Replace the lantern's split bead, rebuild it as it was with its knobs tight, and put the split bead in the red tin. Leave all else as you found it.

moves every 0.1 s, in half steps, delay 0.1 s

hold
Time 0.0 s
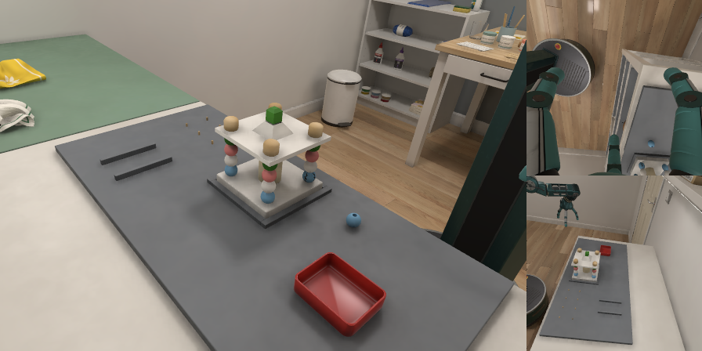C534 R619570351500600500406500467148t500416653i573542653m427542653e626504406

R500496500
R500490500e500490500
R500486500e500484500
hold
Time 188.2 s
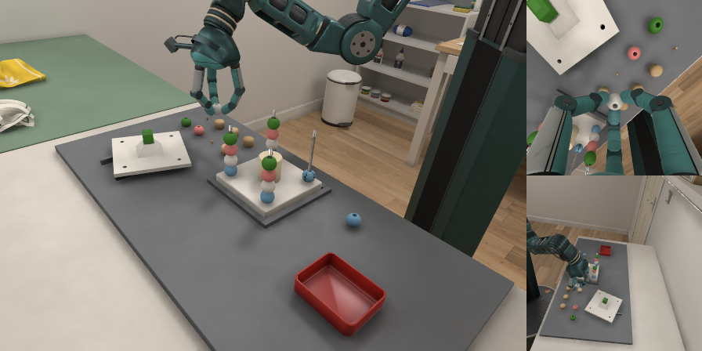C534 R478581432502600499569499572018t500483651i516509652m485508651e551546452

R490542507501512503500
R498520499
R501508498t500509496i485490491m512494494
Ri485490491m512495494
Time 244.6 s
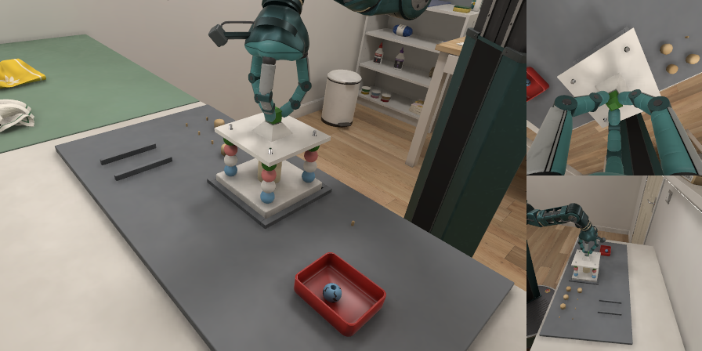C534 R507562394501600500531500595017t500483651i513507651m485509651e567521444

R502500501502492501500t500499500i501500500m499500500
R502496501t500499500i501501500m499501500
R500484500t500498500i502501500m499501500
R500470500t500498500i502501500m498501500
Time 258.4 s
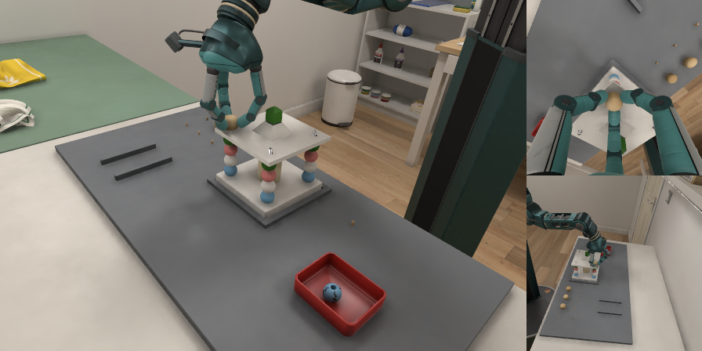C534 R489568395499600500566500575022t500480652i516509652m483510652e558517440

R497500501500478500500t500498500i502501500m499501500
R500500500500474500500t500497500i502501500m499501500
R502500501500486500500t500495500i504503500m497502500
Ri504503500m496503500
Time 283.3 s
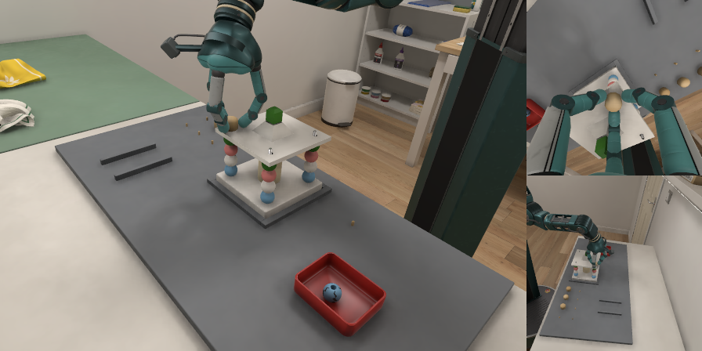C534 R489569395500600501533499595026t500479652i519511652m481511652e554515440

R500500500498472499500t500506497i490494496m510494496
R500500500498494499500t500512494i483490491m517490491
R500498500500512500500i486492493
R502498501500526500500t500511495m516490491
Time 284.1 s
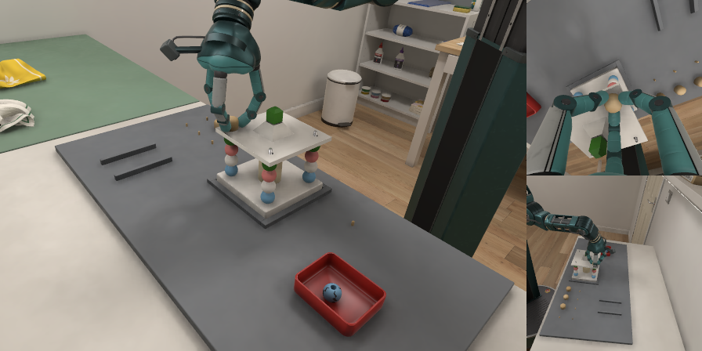C534 R488569395500600500528500596020t500482651i514508650m482510652e553515440

Rt500512495m518489490
Rm518489490
Rt500512495m518489490
R502498501500526500500
R502500501500570500500
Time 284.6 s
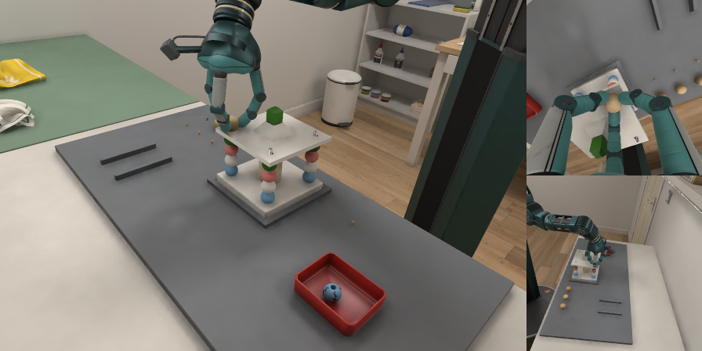C534 R488569395500600500530500596019t500482651i514508650m482510652e553515440

R501498498500578500500t500512494m518488489
R501498498499546502500m517488489
R500498496500516500500m518488489
R499500497500504500500m518488489
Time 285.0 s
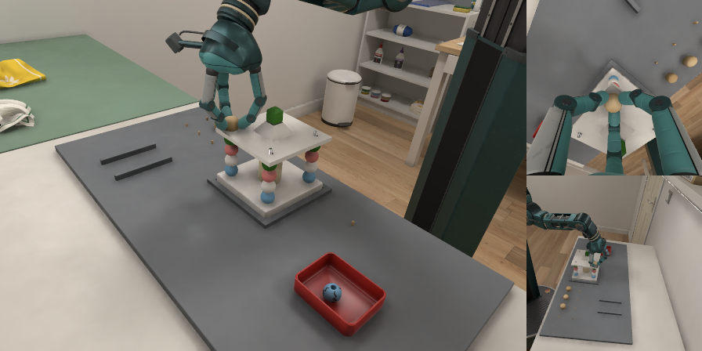C534 R489569396499600500564500577020t500482651i514508650m482510652e558517440

Rm518488489
Ri487493493m518488489
R500500500500498500500t500506497i493496497m509493495
R500500500498494499500t500501500i499500500m501500500
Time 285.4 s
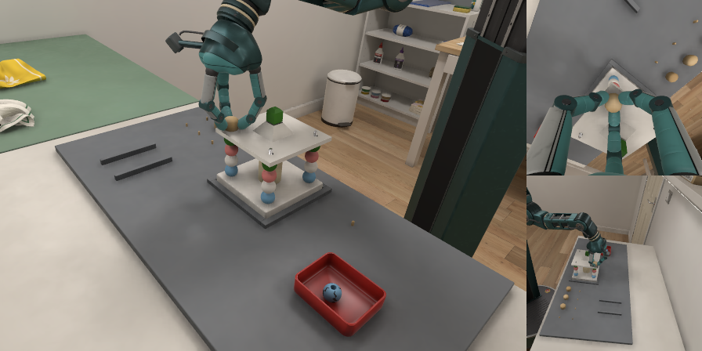C534 R489569395499600500564500576020t500482651i514508650m482510652e558517440

R500496500499494497500t500499500i501500500m499500500
R500492500t500498500i501501500m499501500
R500482500t500498499i502501499m499501499
R500468500t500498500i502501500m498501500
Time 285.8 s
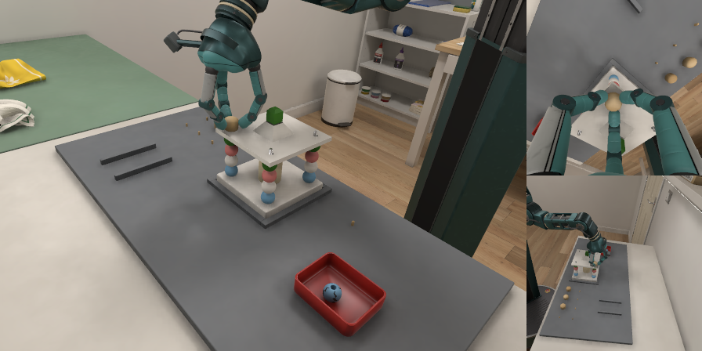C534 R488568395500600500562500579024t500480652i515509651m480512653e557517440

R502460505500496500500t500494501i506504501m496502500
R503460512500488500500t500494501i507504502
R504474529500478500500t500495501
R507494547500472500500t500497500i504502501
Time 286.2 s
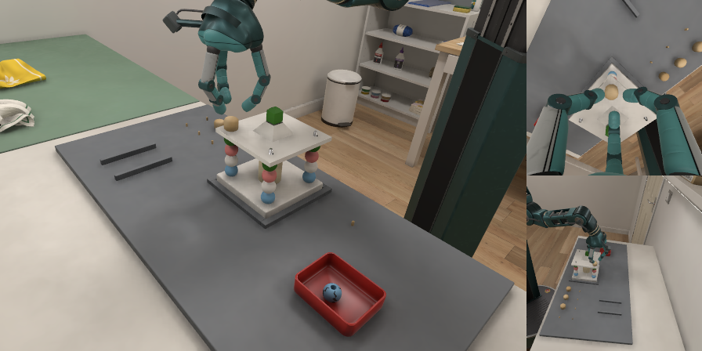C534 R489560397500600500557500582035t500474652i521512651m476514652e557517440

R511516562500468500500
R513530568500466500500t500499500
R515540568501464498500
R513546568501462498500
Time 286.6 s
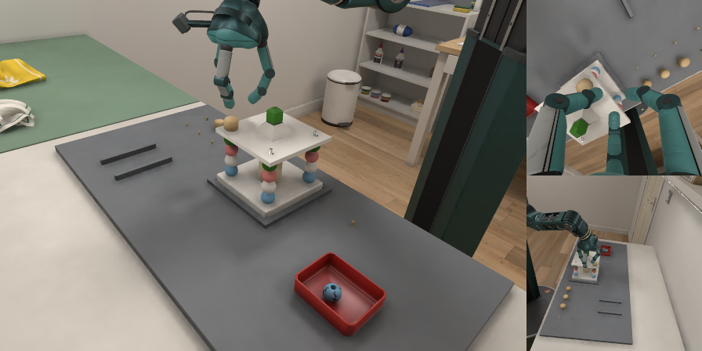C534 R491563409500600500537500593039t500472652i524514652m476514652e559519446

R512550565500462500500
R511552562500462500500
R510554560500462500500
R509556557502462501500
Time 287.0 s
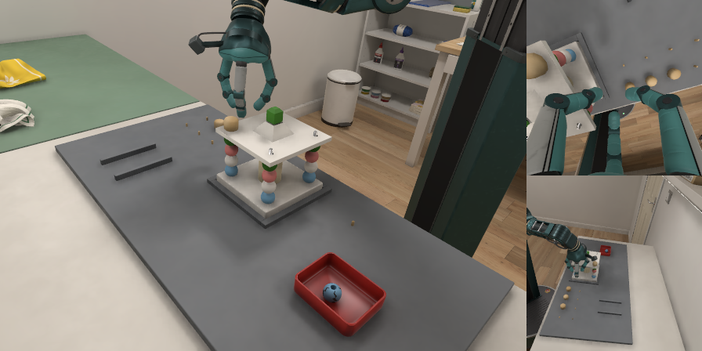C534 R494574423500600499510501599039t500472652i524514652m476514652e561520451

R508560550502462501500
R506562540500464500500
R505556527500470500500
R502542514502478501500
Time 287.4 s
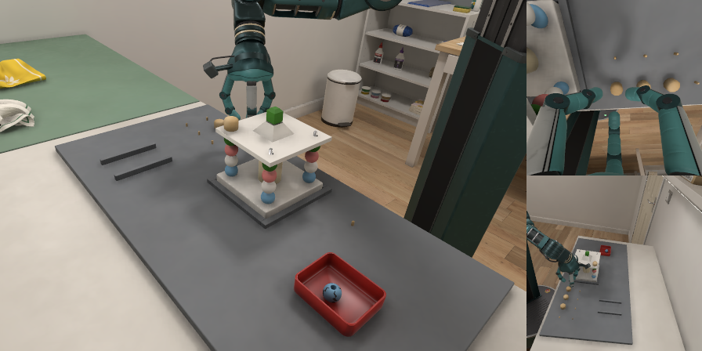C534 R496587432500600499484501599039t500472652i524514652m476514652e558519454

R500524504502488501500
hold
hold
hold
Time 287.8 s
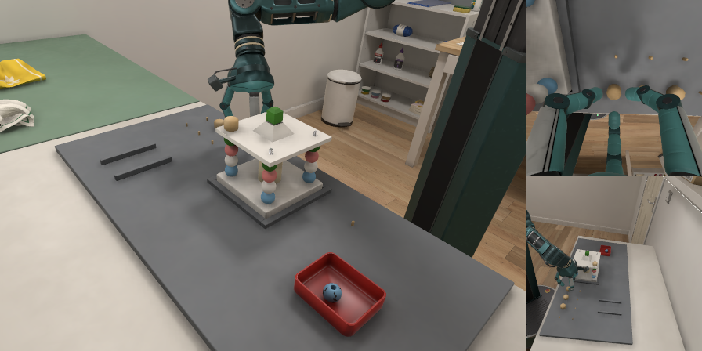C534 R496591433500600500477500597039t500472652i524514652m476514652e556518455

R500508500
R500518500
R500522500
R500522500500498500500t500502500i498499500m502499500
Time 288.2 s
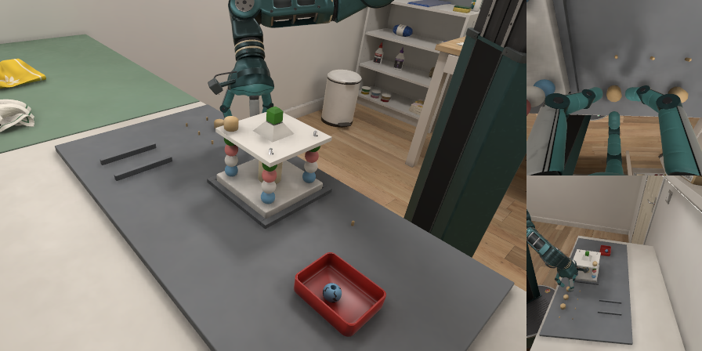C534 R496593433500600500477500597039t500472652i524514652m476514652e556518455

R500520500t500508500i494496500m507496500
R500518500t500504500i498499500m502499500
R500514500t500505498i494497498m507496497
R500510500t500502500i499499500m502499500
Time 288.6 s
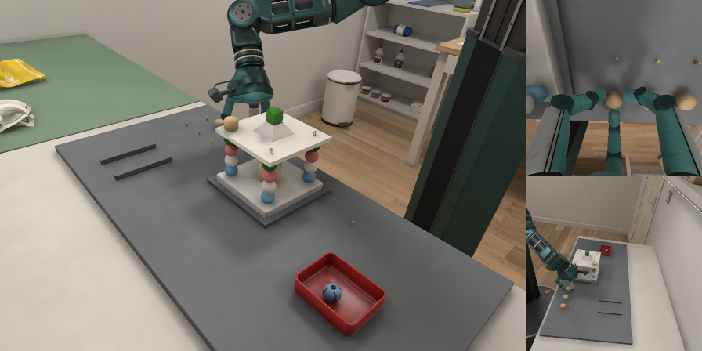C534 R496597433500600500476500597030t500477652i520512652m480512652e554517455

Rt500503501i497498501m503498501
Rm502499501
Rt500504500i497498500m503498500
Rt500504498i495497497m506497497
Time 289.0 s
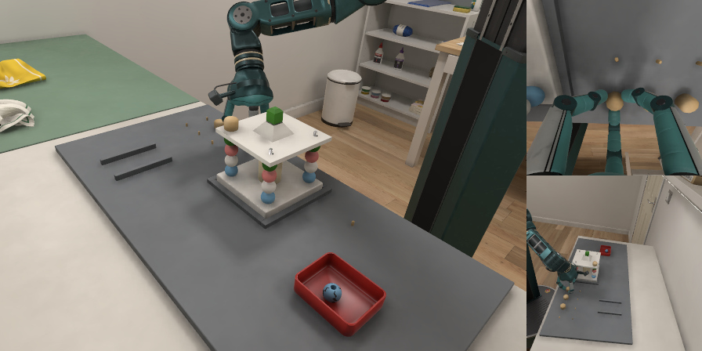C534 R496598433500600500476500597024t500480653i518510653m482510653e553517455

Rt500510495i488493493m513493493
Rt500514492i482489489m519489488
Rt500514493m518490489
hold
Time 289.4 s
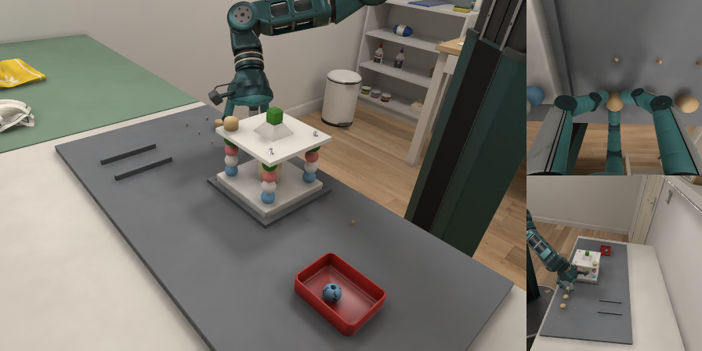C534 R496598433500600500476500597020t500482652i516509651m484509652e553517455

R500502500m517490491
hold
hold
hold
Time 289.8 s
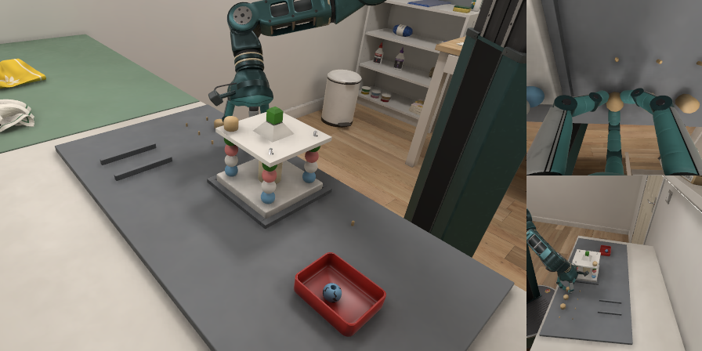C534 R496598433500600500476500597020t500482652i516509651m484509652e553517455

R500494500
R500488500
R500476500
R502464501
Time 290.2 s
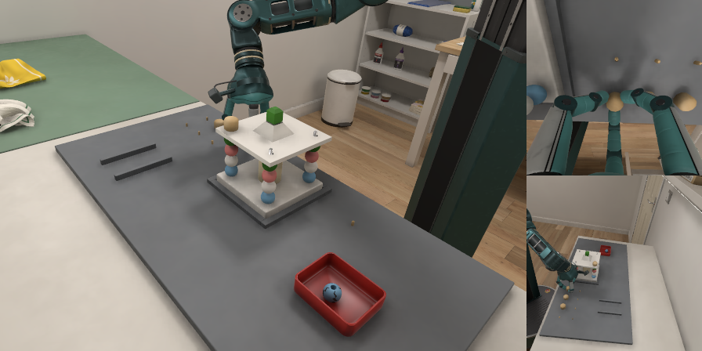C534 R496597433500600500476500597020t500482652i516509651m484509652e554517455

R503448499501496498500
R504434495501492498500
R505418489500490500500
R511410481498488499500
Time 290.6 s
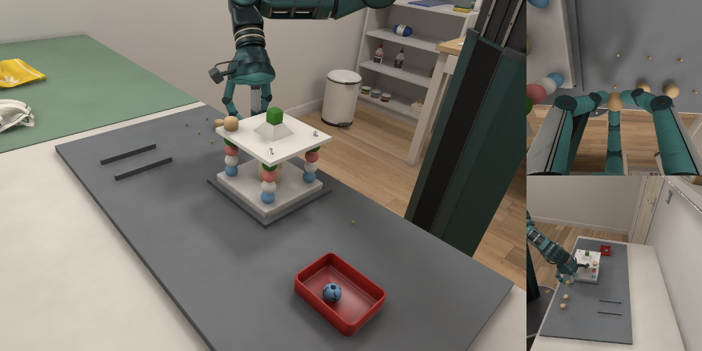C534 R496585433500600500473500596020t500482652i516509651m484509652e556518455

R521414470499488497500
R527424462501488498500
R532438451500488500500
R536448442500490500500
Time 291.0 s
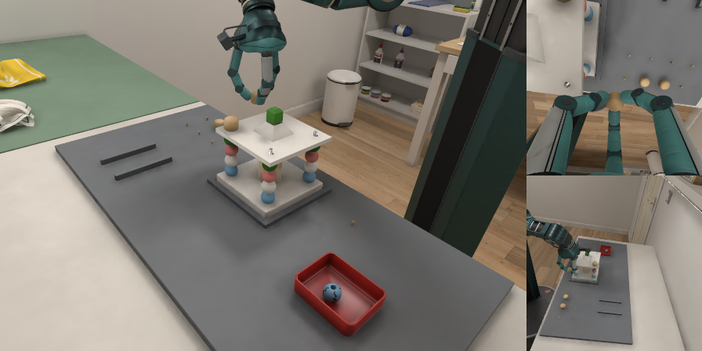C534 R501568426500600500464500593020t500482652i516509651m484509652e559519453

R538460443501492498500
R535468448501492498500
R524482463498494499500
R515494476498494499500
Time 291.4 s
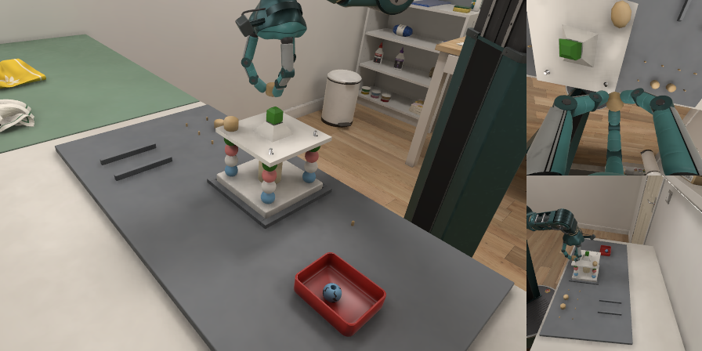C534 R508560415500600501459499591020t500482652i516509651m484509652e561520449

hold
R502502496
hold
hold
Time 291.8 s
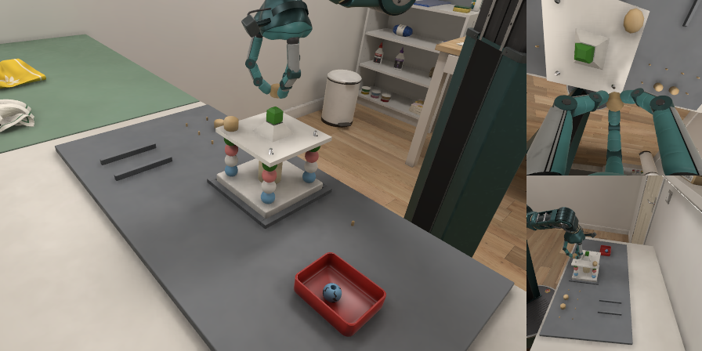C534 R509560413500600500457500590020t500482652i516509651m484509652e562520448

R497510497
R496522494
R498528495499500502500
R501528498
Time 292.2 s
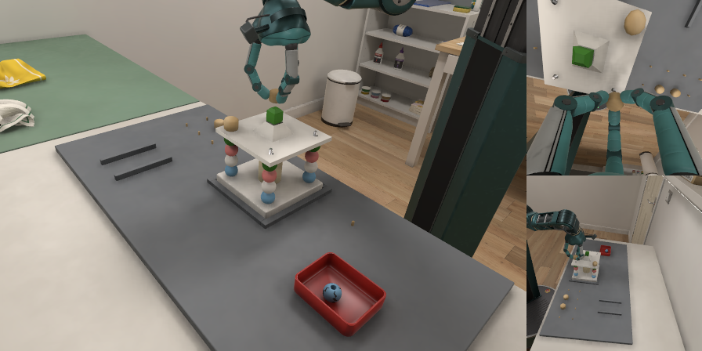C534 R509563412500600500457500590020t500482652i516509651m484509652e562520448

R500524500
R500518500
R500512500
R500510500
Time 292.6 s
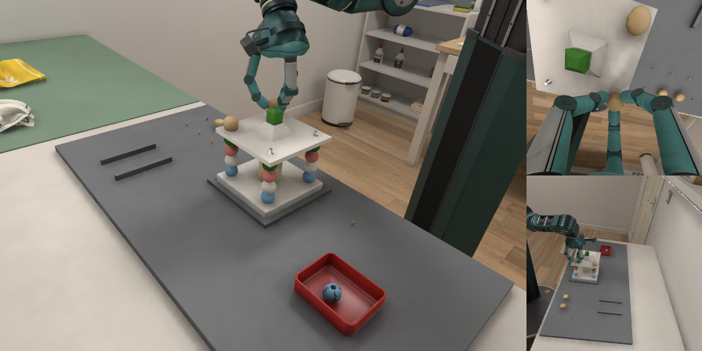C534 R509567412500600500457500590020t500482652i516509651m484509652e563520448

hold
hold
hold
R500502500500542500500
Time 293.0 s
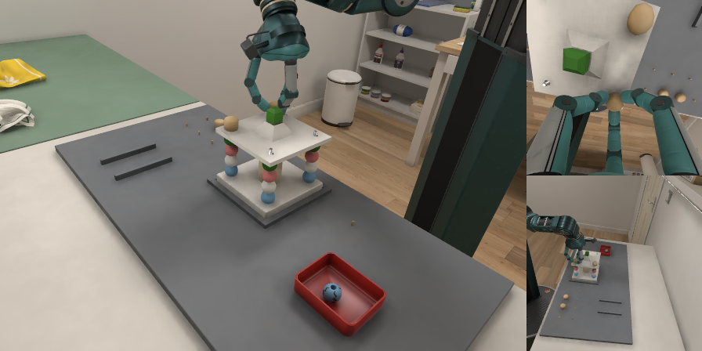C534 R509568412500600500457500590020t500482652i516509651m484509652e563520448

R500502500500586500500
R500502500500608500500m518490490
R500502500500610500500
R500502500500610500500i484491492
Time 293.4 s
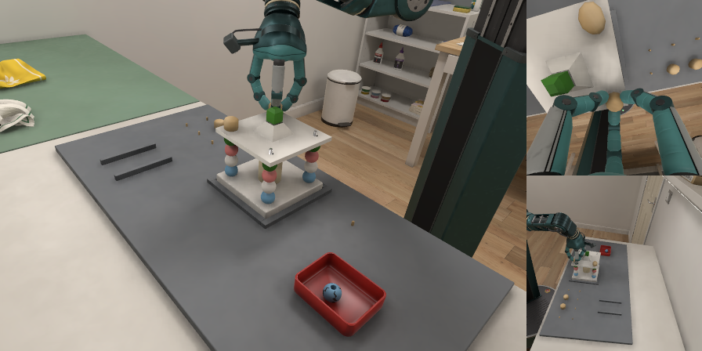C534 R509568412500600500513500599020t500482652i516509651m484509652e570522450

R500502500500606500500t500510496i488493494m514492493
R500502500499586502500t500503499i496498498m505497498
R500502500501558503500t500499500i501500500m499500500
R500502500502512501500t500499500
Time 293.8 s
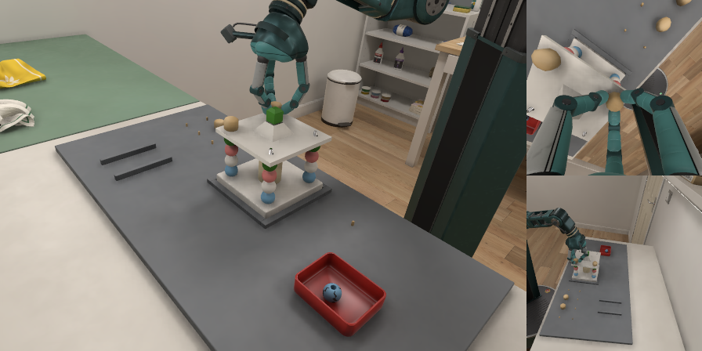C534 R509568412500600500572500570022t500481652i517510652m483510652e579524452

R500502500500470500500t500498500i501501500m499501500
R500500500501428498500t500498500i502501500m498501500
R500500500500400500500t500495500i504503500m495503500
R499498502500386500500t500495500i505503500
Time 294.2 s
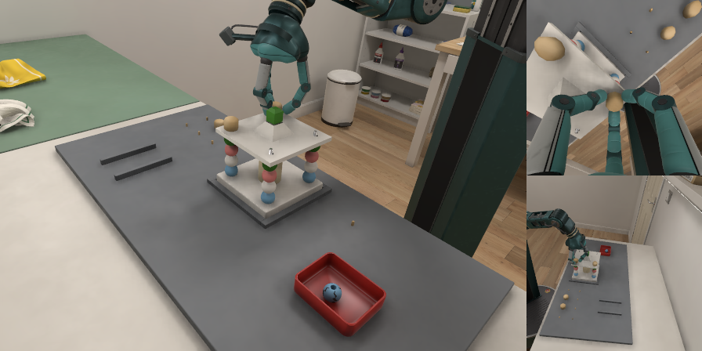C534 R509568412500600501549499587027t500478652i519511652m481511652e578524452

R497498501500382500500t500503500i499499500m502499500
R496496498500382500500t500504500
R498498499498390499500t500504500
R500498500498422499500t500504500i497498500m504498500
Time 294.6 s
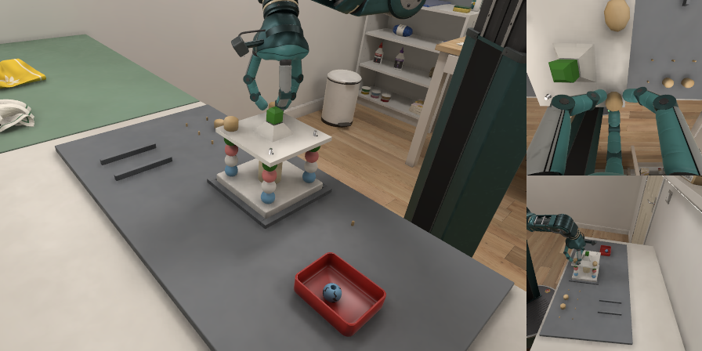C534 R509568412499600500468500595027t500479652i519511652m481511652e567521449

R500498500500460500500i497498501m499500500
R500500500501492498500t500499500
R499500502501516498500t500502499i498499499m504498498
R499500502500558500500t500507497i493496496m510494496
